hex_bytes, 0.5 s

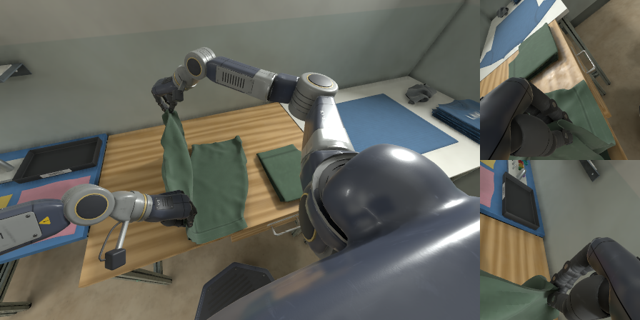R -259 372 526, -21 96 17, -96 -24 17, 0, tips 15 38 125, 22 51 126, 7 49 126, -12 47 122, -27 49 109. L -151 490 161, 5 100 1, -93 5 -37, 0, tips 15 -40 126, 23 -53 126, 5 -51 127, -12 -47 121, -28 -49 109. Base. Head -34 52. Camera 769, 0 78 62, 100 0 0

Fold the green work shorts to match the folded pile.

800800800800800800FFF800800800800800800800800800800800800800800800801803804800800800FF5800800800800800800800800800800800800800800800800800800800800
